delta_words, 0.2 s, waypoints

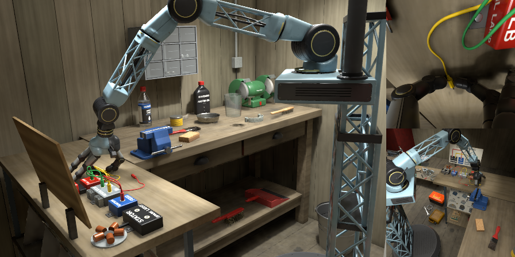R -381 505 1293, -19 96 22, -86 -5 -50, 13, tips 0 -20 158, 30 125 157, 0 17 160, -30 125 157. Base. Camera 510, -1 25 97, 100 4 0

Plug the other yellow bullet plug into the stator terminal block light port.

R down 1 tipaway 0 close 7t500503500i500500500m500495500 B500500500
